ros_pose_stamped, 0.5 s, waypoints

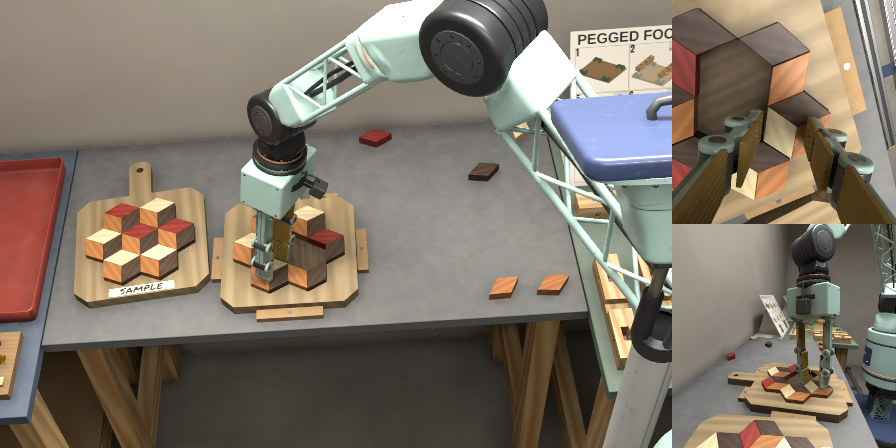R 524 692 856, -8 16 -98, -86 49 15, 46. Base. Camera -634 521 2285, 65 3 -76, -3 -100 -6
pose: {position: {x: 0.5237, y: 0.6919, z: 0.8559}, orientation: {x: -0.499, y: 0.862, z: 0.088, w: 0.005}}
gripper: {position: 0.0464}
base: {forward: 0.0000, left: 0.0000, turn_left: 0.000}

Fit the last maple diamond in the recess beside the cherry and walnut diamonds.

pose: {position: {x: 0.5532, y: 0.6457, z: 0.8784}, orientation: {x: -0.417, y: 0.908, z: 0.021, w: 0.045}}
gripper: {position: 0.0416}
base: {forward: 0.0001, left: 0.0000, turn_left: 0.000}
